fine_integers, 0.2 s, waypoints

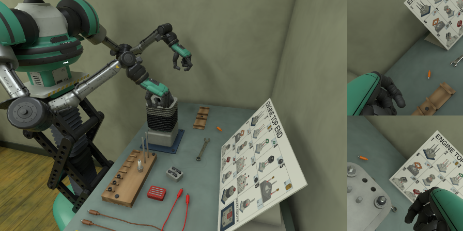R 497 -27 218, 0 0 -100, 97 22 0, 9, tips 19 30 106, 18 64 108, 6 44 74, -10 40 66, -21 39 60. L 503 304 272, 0 0 -100, -98 18 0, 10, tips 18 -29 106, 17 -64 108, 6 -43 74, -10 -40 66, -22 -39 59. Base. Camera 747 -676 582, -25 83 -49, 96 28 -1
49712,-2668,21799,19567,24555,27,888,1871,2987,10643,1776,6373,10789,638,4376,7446,-958,3980,6577,-2134,3870,5955,50342,30409,27221,20038,-24119,10,972,1764,-2921,10641,1750,-6440,10805,650,-4347,7374,-1004,-4013,6571,-2155,-3883,5923,0,0,0

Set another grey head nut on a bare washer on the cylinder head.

47616,-7206,20238,19036,24971,42,817,1779,3072,10617,1751,6333,10779,634,4376,7454,-963,3979,6587,-2152,3873,6013,50233,30468,27292,20051,-24127,17,998,1760,-2863,10641,1729,-6424,10793,647,-4356,7395,-1005,-4011,6580,-2128,-3886,5931,4,-13,-1
